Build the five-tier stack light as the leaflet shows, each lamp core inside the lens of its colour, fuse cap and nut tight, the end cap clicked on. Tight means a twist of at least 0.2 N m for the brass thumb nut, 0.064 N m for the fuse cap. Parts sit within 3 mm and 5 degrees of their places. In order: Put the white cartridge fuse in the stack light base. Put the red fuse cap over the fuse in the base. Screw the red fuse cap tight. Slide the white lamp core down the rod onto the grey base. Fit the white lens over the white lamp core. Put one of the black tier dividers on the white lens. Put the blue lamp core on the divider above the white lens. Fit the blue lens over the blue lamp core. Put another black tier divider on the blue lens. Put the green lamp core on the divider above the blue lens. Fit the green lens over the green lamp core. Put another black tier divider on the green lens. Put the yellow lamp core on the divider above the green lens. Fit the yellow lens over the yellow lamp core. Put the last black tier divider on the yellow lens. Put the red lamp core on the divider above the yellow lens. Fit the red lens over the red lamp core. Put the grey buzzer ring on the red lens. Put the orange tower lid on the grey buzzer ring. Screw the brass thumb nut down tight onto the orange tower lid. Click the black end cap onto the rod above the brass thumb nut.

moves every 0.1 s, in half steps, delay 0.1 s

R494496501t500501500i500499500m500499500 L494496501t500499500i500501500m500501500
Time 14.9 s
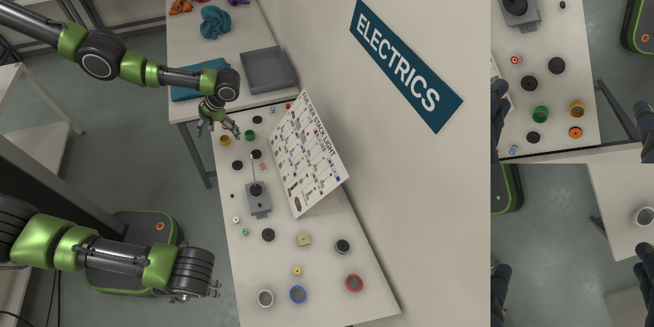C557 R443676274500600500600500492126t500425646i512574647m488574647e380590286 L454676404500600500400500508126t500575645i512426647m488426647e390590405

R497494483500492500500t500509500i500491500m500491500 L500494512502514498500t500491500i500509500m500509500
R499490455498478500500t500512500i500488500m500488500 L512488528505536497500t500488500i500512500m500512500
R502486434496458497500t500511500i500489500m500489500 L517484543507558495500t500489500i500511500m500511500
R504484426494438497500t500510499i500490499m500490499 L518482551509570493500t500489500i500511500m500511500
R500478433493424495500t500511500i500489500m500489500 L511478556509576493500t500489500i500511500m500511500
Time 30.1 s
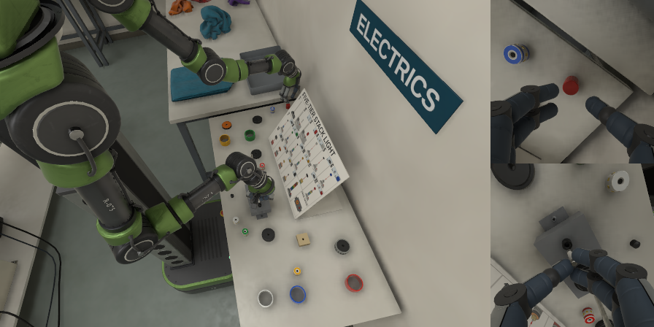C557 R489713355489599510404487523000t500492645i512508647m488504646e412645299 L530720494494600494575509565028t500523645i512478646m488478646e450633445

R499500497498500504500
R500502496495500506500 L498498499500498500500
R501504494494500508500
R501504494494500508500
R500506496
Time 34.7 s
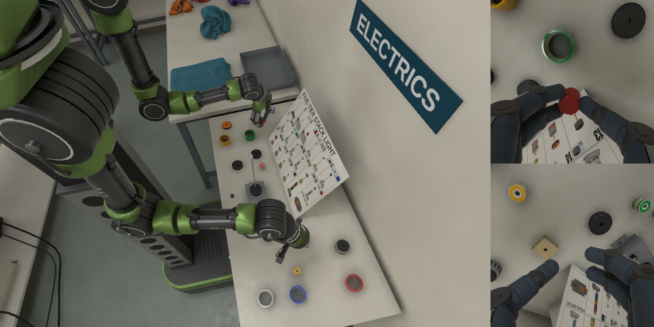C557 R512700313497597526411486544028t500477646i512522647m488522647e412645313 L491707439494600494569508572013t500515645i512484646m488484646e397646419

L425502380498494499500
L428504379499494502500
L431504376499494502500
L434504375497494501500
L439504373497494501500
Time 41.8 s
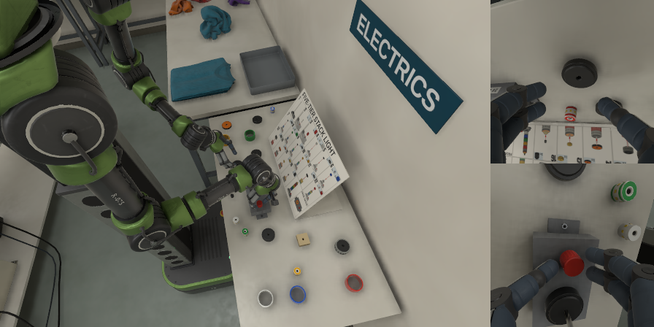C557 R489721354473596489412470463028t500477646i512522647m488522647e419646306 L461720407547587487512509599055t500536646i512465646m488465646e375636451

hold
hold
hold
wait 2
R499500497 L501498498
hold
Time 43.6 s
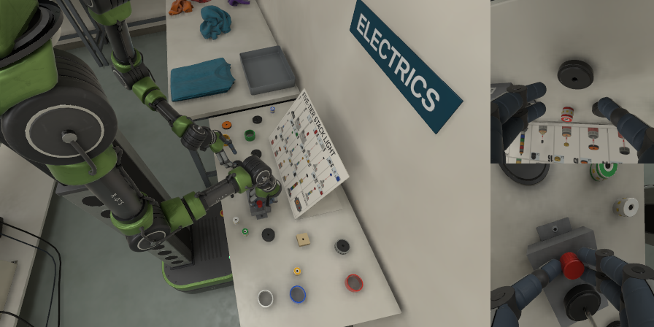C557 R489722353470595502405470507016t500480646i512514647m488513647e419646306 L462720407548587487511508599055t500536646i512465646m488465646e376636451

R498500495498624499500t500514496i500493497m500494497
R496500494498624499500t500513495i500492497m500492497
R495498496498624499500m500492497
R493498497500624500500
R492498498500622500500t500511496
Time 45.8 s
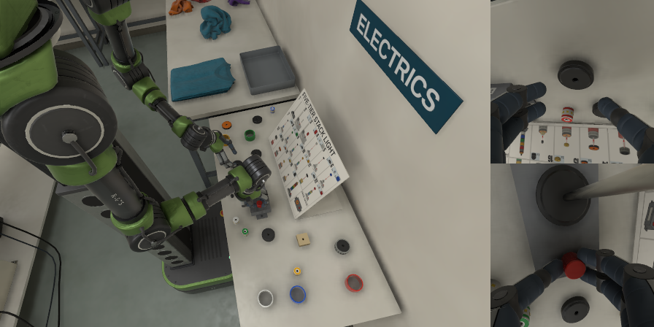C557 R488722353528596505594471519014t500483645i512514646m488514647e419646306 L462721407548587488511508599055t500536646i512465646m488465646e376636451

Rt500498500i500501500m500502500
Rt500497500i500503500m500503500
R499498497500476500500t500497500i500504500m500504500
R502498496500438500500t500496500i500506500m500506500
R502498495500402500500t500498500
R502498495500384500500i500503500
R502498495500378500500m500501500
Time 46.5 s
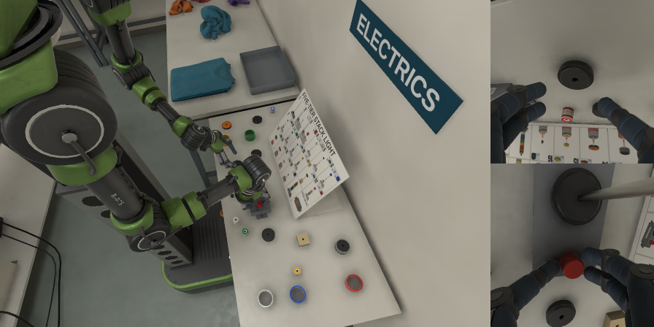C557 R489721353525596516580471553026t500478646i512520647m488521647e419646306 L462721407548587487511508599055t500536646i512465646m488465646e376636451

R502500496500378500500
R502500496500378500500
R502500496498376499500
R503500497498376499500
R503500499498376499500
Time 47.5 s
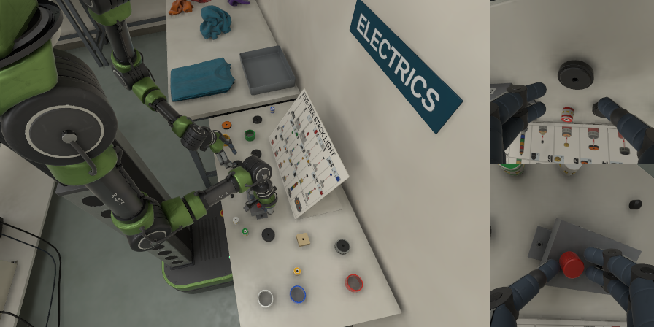C557 R489721353477595519427470562026t500478646i512521647m488521647e419646306 L462721407548587488511508599055t500536646i512465646m488465646e376636451

R501500503501376498500
R501500503501376498500
R500498504501376498500
R498498504501400498500
R499498502501440498500
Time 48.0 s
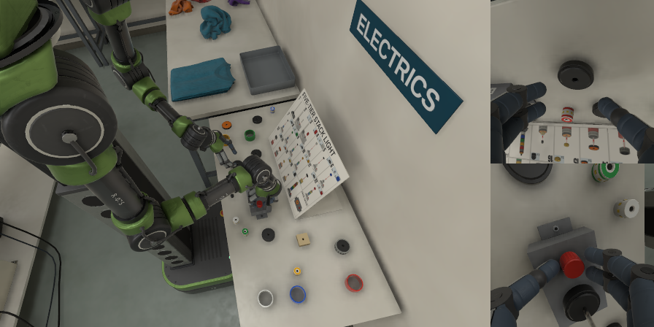C557 R489721354471595493407470479026t500478646i512521647m488521647e419646306 L462721407548587488511508599055t500536646i512465646m488465646e376636451

hold
R501500498500492500500
hold
hold
hold
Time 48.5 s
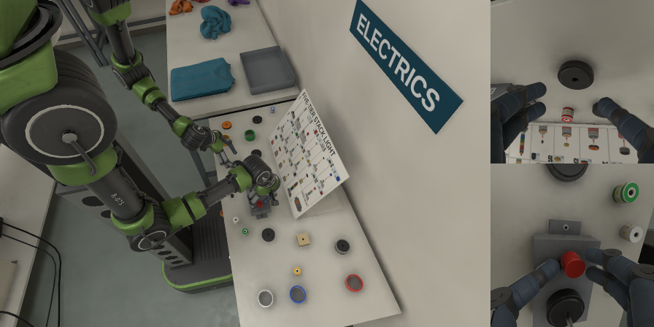C557 R490721354473596488412471462026t500478646i512521647m488521647e419646306 L462720407548587488511508599055t500536646i512465646m488465646e376636451

Rt500505500i500496500m500495500
R498500499500502500500t500506500i500495500m500494500
Rt500506500i500495500m500494500
R498500499500508500500t500506500i500495500m500494500
R497500497500542500500t500501500i500495500m500494500
R498500495500580500500t500502499i500499500m500498499
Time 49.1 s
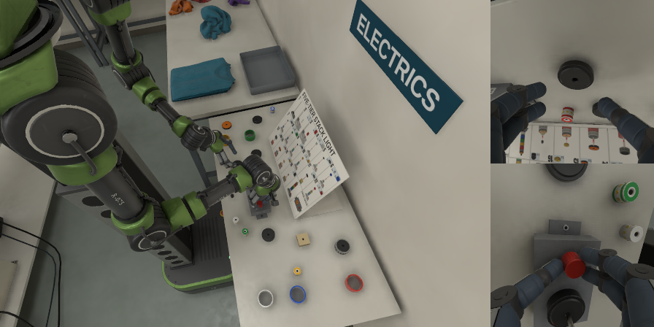C557 R490722354473596489411471465016t500483646i512516647m488515647e419646306 L462721407548587487511508599055t500536646i512465646m488465646e376636451

R497500492500608500500t500507497i500497498m500496498
R499502493500620500500t500512496i500495498m500494497
R497502492500624500500t500514495i500493497m500492497
R496500494498624499500
R494500495498624499500t500512495m500492497
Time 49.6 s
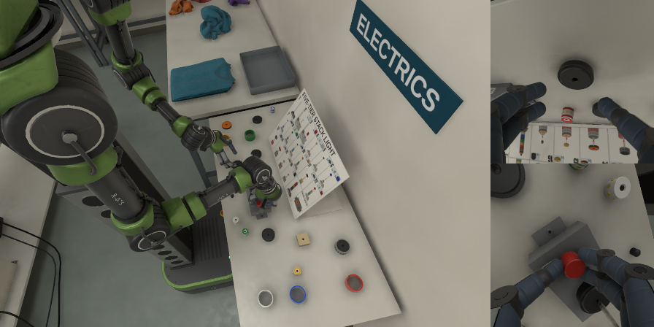C557 R490722353473595513414470541013t500484646i512515646m488514647e419646306 L462721407548587488511508599055t500536646i512465646m488465646e376636451

R493500497498624499500
R493500497500624500500
R492500498499624502500
R492498498499624502500
R491498500499622502500
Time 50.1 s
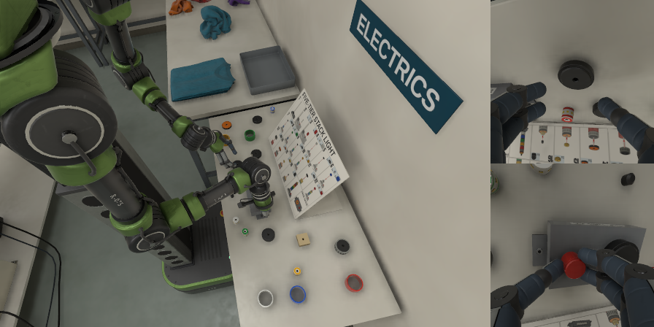C557 R489722352493596529473470592013t500484645i512515646m488514647e418646305 L462720407548587488511508599055t500536646i512465646m488465646e376636451

R492498503499622502500
R492498503499622502500
R494498504500624500500
R496498505502624501500
R496498505502624501500
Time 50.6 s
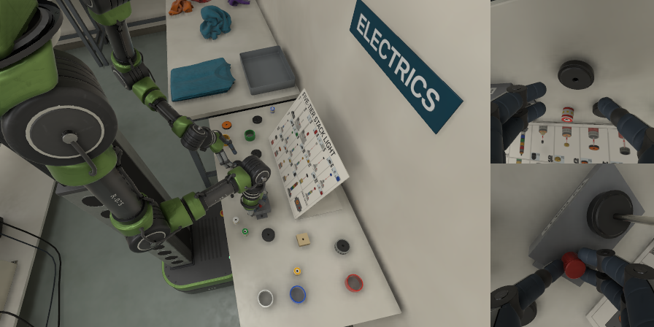C557 R488722352518596523557471577013t500484645i512515646m488514647e419646305 L462720407548587488511508599055t500536646i512465646m488465646e376636451

R498498505502616501500
R498498504502582501500
hold
R500498500502514501500
R500498500500504500500
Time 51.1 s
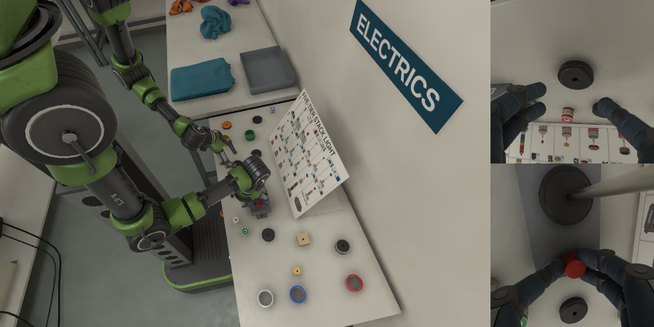C557 R488722353529596506594471519013t500484645i512515646m488514647e419646306 L462720407548587488511508599055t500536646i512465646m488465646e376636451

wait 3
Rt500506498i500496499m500496498
Rt500501500i500500501m500499500
Rt500498500i500502500m500502500
R500498500500492500500t500497500i500503500m500503500
R499500497500458500500t500497499i500504499m500504499
R500500496500418500500t500496500i500505500m500506500
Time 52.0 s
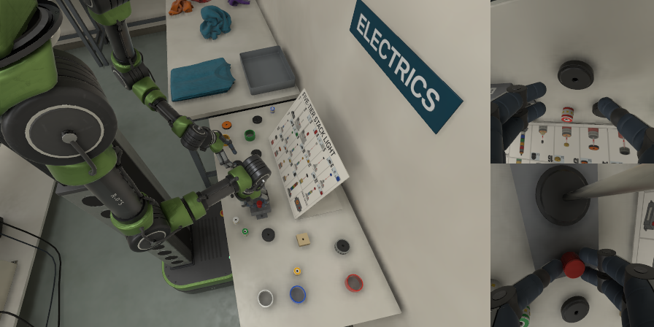C557 R488722353529596506594471519017t500481646i512516647m488516647e419646306 L462720407548587488511508599055t500536646i512465646m488465646e376636451

R501500494500390500500t500496500
R501498494500380500500t500498500m500503500
R502498495500378500500
R502498495500378500500
R503500497498376499500
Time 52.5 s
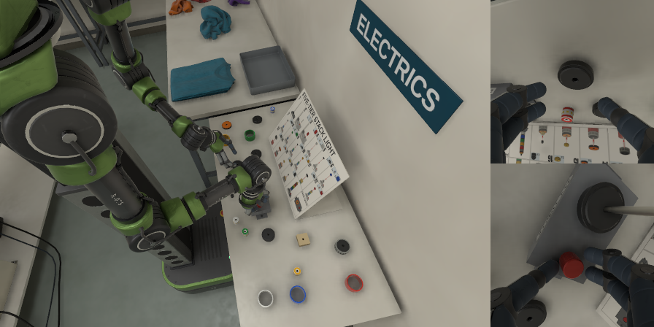C557 R489722353517595524556470578026t500477645i512521647m488521647e419646306 L462721407548587487511508599055t500536646i512465646m488465646e376636451

R503500497498376499500
R503500499498376499500
R503500499498376499500
R504500502500376500500
R504500502500378500500
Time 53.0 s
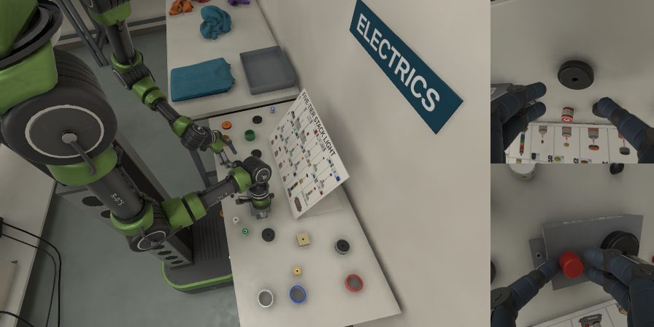C557 R489722353488596527463470588026t500477645i512521647m488521647e419646306 L462721407548587488511508599055t500536646i512465646m488465646e376636451

R504498502500378500500
R501498503501378498500
R501498503501376498500
R500500504501376498500
R500500504501376498500
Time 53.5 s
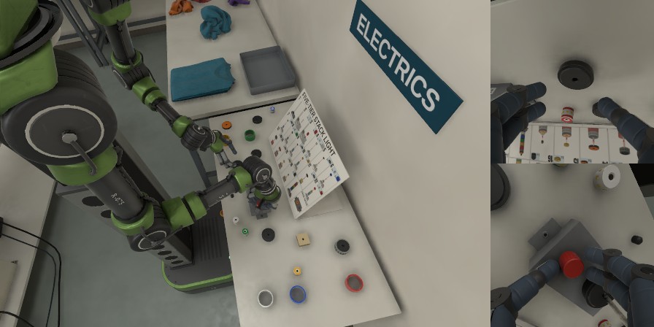C557 R489722353471595507407470523026t500477645i512521647m488521647e419646306 L462721407548587488511508599055t500536646i512465646m488465646e376636451

R500500504501384498500
R502498501501418498500
R500498500
hold
hold
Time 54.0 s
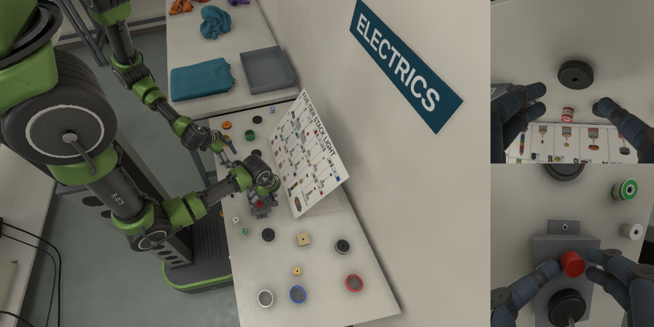C557 R490721354473596488412471463026t500477645i512521647m488521647e419646306 L462721407548587487511508599055t500536646i512465646m488465646e376636451

hold
R499500497t500504500i500496500m500496500
Rt500505500i500495500m500495500
Ri500495500
R498500499500508500500t500505500i500495500m500495500
R499500497500542500500t500499500i500495500m500495500
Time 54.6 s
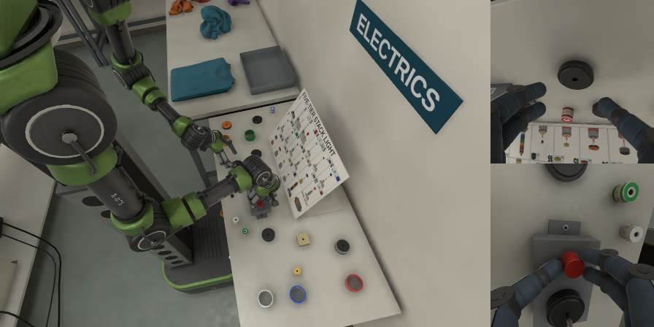C557 R490722353473596489412471463018t500481645i512516647m488517647e419646306 L462721407548587487511508599055t500536646i512465646m488465646e376636451

R498500495500580500500t500499500i500495500m500495500
R499500493500608500500t500503499i500499499m500499499
R499500493500620500500t500509497i500497498m500497498
R499502493498624499500t500513495i500495497m500495497
R498502495498624499500t500513495m500494497
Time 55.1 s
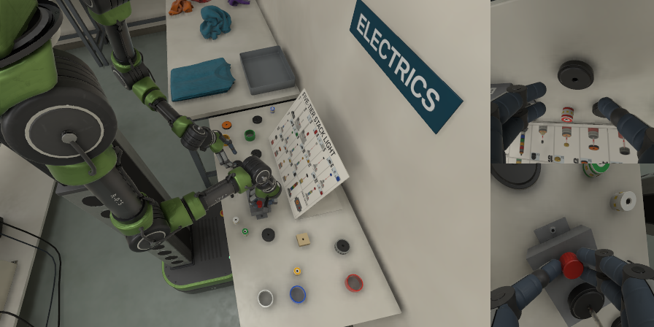C557 R489722353471595508408470524015t500482645i512513646m488514646e419646306 L462721407548587488511508599055t500536646i512465646m488465646e376636451

R495500496498624499500i500494498m500493498
R495498496498624499500t500510497
R495498498500624500500
R495498498500622500500
R494498499500622500500
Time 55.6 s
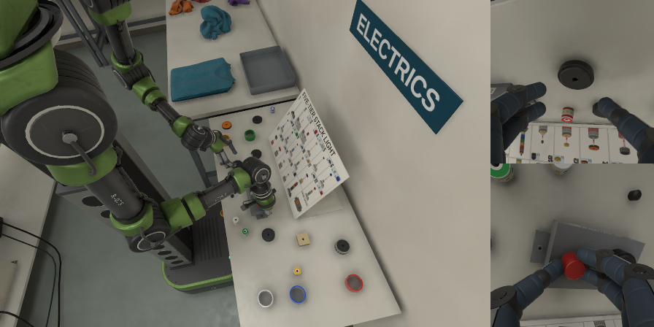C557 R489722352487596526457471585013t500483645i512514646m488514646e419646305 L462721407548587488511508599055t500536646i512465646m488465646e376636451

R494498499499622502500
R493498501499624502500
R495500502499624502500
R495498502500624500500
R497498503500622500500
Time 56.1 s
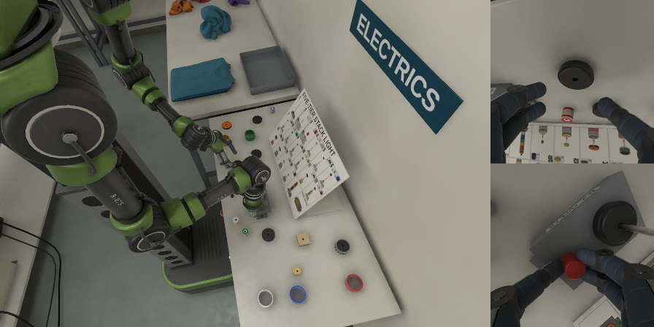C557 R488722353513596526542471586013t500483645i512513646m488514647e419646305 L462720407548587488511508599055t500536646i512465646m488465646e376636451

R497498503500622500500
R497498503499616502500
R497498501499582502500
R498498499502544501500
Rt500508497i500495498m500493497
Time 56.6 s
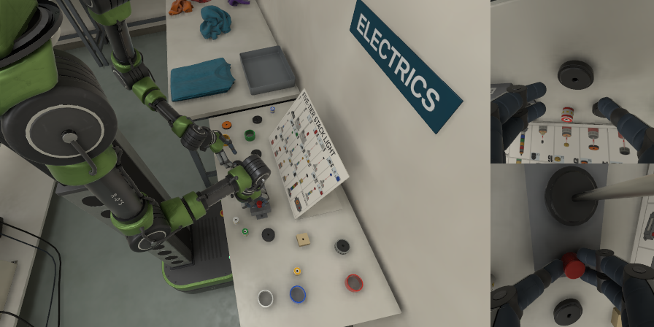C557 R488722353528596506593471522013t500484645i512514646m488514647e419646306 L462721407548587488511508599055t500536646i512465646m488465646e376636451

Rt500506498i500496499m500494498
R499498497500500500500t500507497i500495498m500494497
Rt500506498m500495498
Ri500495498
Rt500503499i500498499m500497499
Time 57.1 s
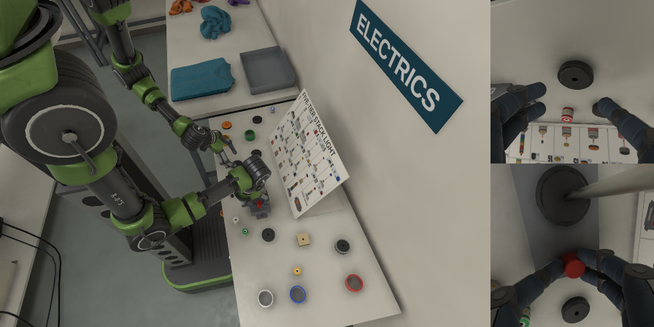C557 R488722353528596505594471518015t500483645i512515647m488515647e419646306 L462721407548587487511508599055t500536646i512465646m488465646e376636451

Rt500501500i500500501m500500501
Rt500499500i500502500m500502500
Rt500497500i500503500m500503500
R499500497500476500500t500496499i500504499m500504499
R502500496500438500500t500496500
R502500496500402500500t500499500i500503500
R502498495500384500500t500499500i500503500m500502500
R502498495500378500500
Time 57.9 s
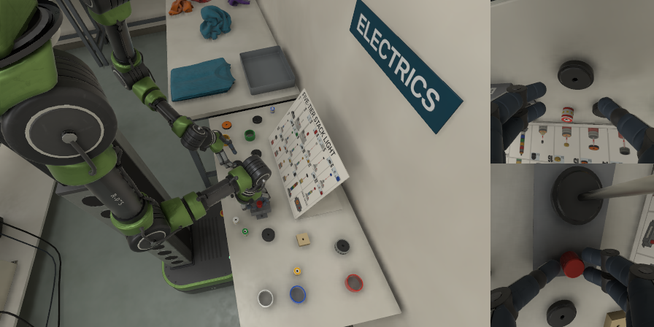C557 R488722353524596516580471552023t500479645i512519646m488519646e419646306 L462721407548587487511508599055t500536646i512465646m488465646e376636451

R502498495500378500500t500499500
R502500496500376500500m500501500
R503500499498376499500
R503500499498376499500
R504498500498378499500
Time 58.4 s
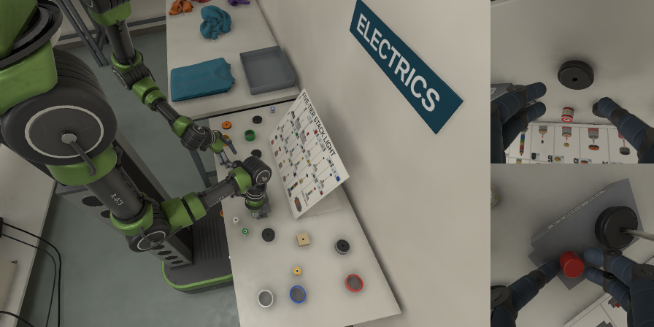C557 R489722353504595529515470594026t500478645i512521646m488521646e419646306 L462721407548587487511508599055t500536646i512465646m488465646e376636451

R503498499500378500500
R504498502500376500500
R502500501501376498500
R504500502501376498500
R501500503501378498500
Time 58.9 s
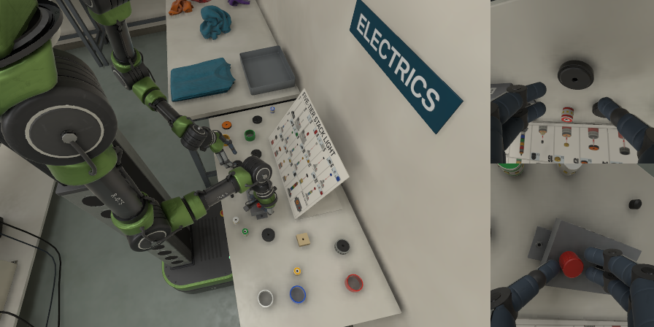C557 R489722353479595521433470568026t500478645i512521646m488521646e419646306 L462721407548587488511508599055t500536646i512465646m488465646e376636451

R501498503501378498500
R500498504501378498500
R500500504501376498500
R501500503501398498500
R500500500501438498500
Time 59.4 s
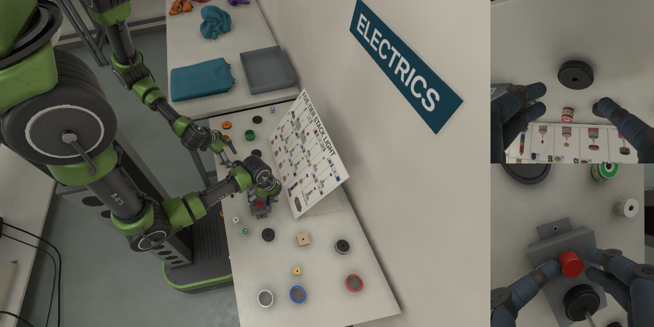C557 R489722353471595494407470479026t500478645i512521646m488521646e419646306 L462721407548587488511508599055t500536646i512465646m488465646e376636451

hold
hold
hold
hold
Rt500503500i500497500m500497500
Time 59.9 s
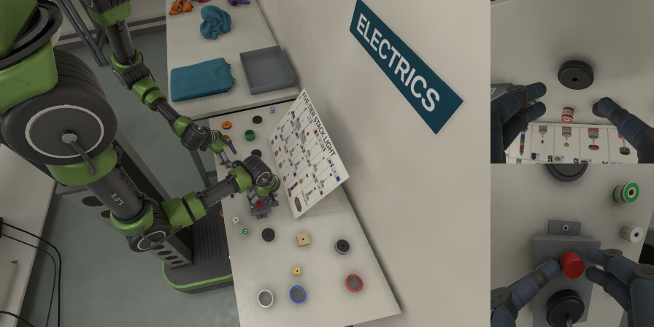C557 R490722353473596489412471463025t500478645i512521646m488521646e419646306 L462721407548587488511508599055t500536646i512465646m488465646e376636451

Rt500504500i500496500m500496500
Ri500496500m500496500
R498500499500508500500t500504500i500496500m500496500
R499500497500542500500t500499500i500496500m500496500
R500500496500580500500i500496500m500496500
R499500493500608500500i500496500m500496500
